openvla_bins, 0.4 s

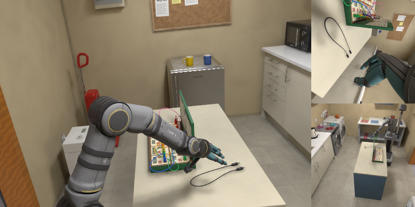R 252 210 993, 82 55 18, 5 -37 93, 17, tips 13 19 104, 13 59 105, 5 37 62. Base. Camera 756, -9 -92 -37

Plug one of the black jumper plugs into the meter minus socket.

128 128 128 128 128 128 53 128 128 128 128 128 128 128 128 128 131 92 157
